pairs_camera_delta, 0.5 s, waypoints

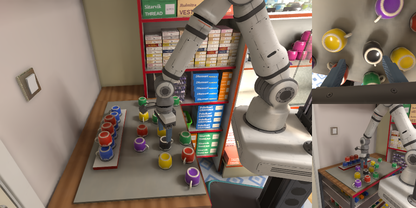R 37 126 784, 3 85 53, -38 -48 79, 68. Base. Camera 1441, -4 -85 -53

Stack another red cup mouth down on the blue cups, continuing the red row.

position x=+99 y=+54 z=-25 rotation rx=-0.2 ry=+7.3 rz=+4.1 | base forward=+0 left=+0 turn_left=+0.0
